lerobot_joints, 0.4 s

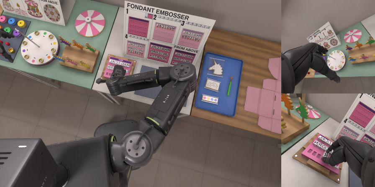R joints 75 48 -110 128 20 -78 127, 443 -137 53, 11 23 -97, 91 -42 0, 7, tips 13 26 104, 13 53 105, 6 38 52, -8 35 47, -18 35 43. L joints 132 54 -115 116 83 -70 62, 511 205 350, 0 0 -100, -100 0 0, 81, tips 13 10 103, 18 -89 104, 3 -90 105, -11 -90 102, -24 -88 86. Torso joints 781. Base. Camera 140 -239 909, 20 -2 -98, -17 -99 -1
{"right_j1.pos": 74.6, "right_j2.pos": 48.1, "right_j3.pos": -110.1, "right_j4.pos": 128.1, "right_j5.pos": 20.4, "right_j6.pos": -78.0, "right_j7.pos": 126.6, "right_grip.pos": 9, "right_thumb_x.pos": 13.0, "right_thumb_y.pos": 25.9, "right_thumb_z.pos": 104.0, "right_index_x.pos": 12.9, "right_index_y.pos": 53.4, "right_index_z.pos": 104.9, "right_middle_x.pos": 5.6, "right_middle_y.pos": 37.9, "right_middle_z.pos": 52.4, "right_ring_x.pos": -8.5, "right_ring_y.pos": 35.0, "right_ring_z.pos": 47.5, "right_little_x.pos": -18.1, "right_little_y.pos": 34.6, "right_little_z.pos": 42.7, "left_j1.pos": 132.1, "left_j2.pos": 54.4, "left_j3.pos": -114.8, "left_j4.pos": 115.9, "left_j5.pos": 83.5, "left_j6.pos": -70.2, "left_j7.pos": 62.0, "left_grip.pos": 100, "left_thumb_x.pos": 12.6, "left_thumb_y.pos": 10.3, "left_thumb_z.pos": 103.3, "left_index_x.pos": 17.8, "left_index_y.pos": -89.0, "left_index_z.pos": 104.3, "left_middle_x.pos": 3.3, "left_middle_y.pos": -89.5, "left_middle_z.pos": 105.2, "left_ring_x.pos": -10.6, "left_ring_y.pos": -90.1, "left_ring_z.pos": 102.1, "left_little_x.pos": -23.7, "left_little_y.pos": -87.9, "left_little_z.pos": 85.7, "t1.pos": 780.9, "forward.pos": 0.0, "left.pos": 0.0, "turn_left.pos": 0.0}

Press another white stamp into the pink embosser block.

{"right_j1.pos": 72.6, "right_j2.pos": 48.1, "right_j3.pos": -110.7, "right_j4.pos": 126.9, "right_j5.pos": 17.3, "right_j6.pos": -76.2, "right_j7.pos": 127.7, "right_grip.pos": 0, "right_thumb_x.pos": 13.5, "right_thumb_y.pos": 38.5, "right_thumb_z.pos": 100.2, "right_index_x.pos": 14.7, "right_index_y.pos": 41.5, "right_index_z.pos": 101.1, "right_middle_x.pos": 5.6, "right_middle_y.pos": 37.9, "right_middle_z.pos": 52.3, "right_ring_x.pos": -8.8, "right_ring_y.pos": 34.3, "right_ring_z.pos": 48.2, "right_little_x.pos": -17.8, "right_little_y.pos": 34.7, "right_little_z.pos": 42.5, "left_j1.pos": 132.1, "left_j2.pos": 54.4, "left_j3.pos": -114.8, "left_j4.pos": 115.9, "left_j5.pos": 83.5, "left_j6.pos": -70.2, "left_j7.pos": 62.0, "left_grip.pos": 100, "left_thumb_x.pos": 12.6, "left_thumb_y.pos": 10.3, "left_thumb_z.pos": 103.3, "left_index_x.pos": 17.8, "left_index_y.pos": -89.0, "left_index_z.pos": 104.3, "left_middle_x.pos": 3.3, "left_middle_y.pos": -89.5, "left_middle_z.pos": 105.2, "left_ring_x.pos": -10.6, "left_ring_y.pos": -90.1, "left_ring_z.pos": 102.1, "left_little_x.pos": -23.7, "left_little_y.pos": -87.9, "left_little_z.pos": 85.7, "t1.pos": 780.9, "forward.pos": 0.1, "left.pos": 0.1, "turn_left.pos": 0.0}
